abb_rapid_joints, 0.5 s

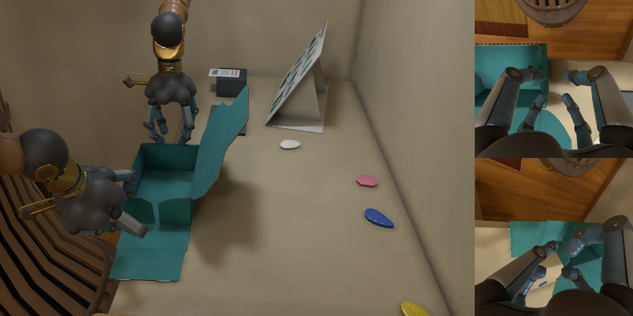R joints 105 74 -132 127 69 -44 -34, 386 -338 83, 22 45 -87, 47 73 49, 15, tips 0 0 179, 35 0 132, 0 35 132, -34 0 133. L joints 29 76 -118 117 63 -71 48, 468 14 103, 0 -3 -100, -67 74 -2, 57, tips 0 39 179, 38 1 179, -1 -37 179, -39 0 179. Torso joints 454. Base. Camera 601 -1043 689, 4 85 -53, 100 -2 3
T_ROB_R: MoveAbsJ [104.6,74.2,-132.5,126.5,69.4,-43.9,-33.6], vmax, fine, tool0;
T_ROB_R: g_MoveTo 14.8;
T_ROB_R: Set_thumb [0.0,0.3,178.8];
T_ROB_R: Set_index [34.5,0.0,132.5];
T_ROB_R: Set_middle [-0.4,34.6,132.3];
T_ROB_R: Set_ring [-34.1,0.0,132.5];
T_ROB_L: MoveAbsJ [29.0,75.7,-117.9,117.4,63.4,-71.3,48.0], vmax, fine, tool0;
T_ROB_L: g_MoveTo 56.9;
T_ROB_L: Set_thumb [0.0,39.2,179.1];
T_ROB_L: Set_index [37.8,0.8,178.9];
T_ROB_L: Set_middle [-1.0,-37.3,178.7];
T_ROB_L: Set_ring [-38.8,0.2,179.0];
Set_torso [453.8];
Set_base [0.0,0.0,0.0];

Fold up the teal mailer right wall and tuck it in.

T_ROB_R: MoveAbsJ [106.3,77.6,-137.8,112.3,94.1,-33.0,-68.6], vmax, fine, tool0;
T_ROB_R: g_MoveTo 14.5;
T_ROB_R: Set_thumb [0.0,-0.4,178.1];
T_ROB_R: Set_index [35.0,-0.5,132.9];
T_ROB_R: Set_middle [-0.4,34.6,132.8];
T_ROB_R: Set_ring [-34.1,0.0,132.4];
T_ROB_L: MoveAbsJ [27.4,75.0,-118.9,115.7,62.8,-72.1,48.7], vmax, fine, tool0;
T_ROB_L: g_MoveTo 67.2;
T_ROB_L: Set_thumb [0.0,39.8,179.1];
T_ROB_L: Set_index [43.3,-5.8,182.7];
T_ROB_L: Set_middle [6.5,-47.7,181.9];
T_ROB_L: Set_ring [-39.4,0.3,179.1];
Set_torso [452.2];
Set_base [0.0,0.1,0.0];
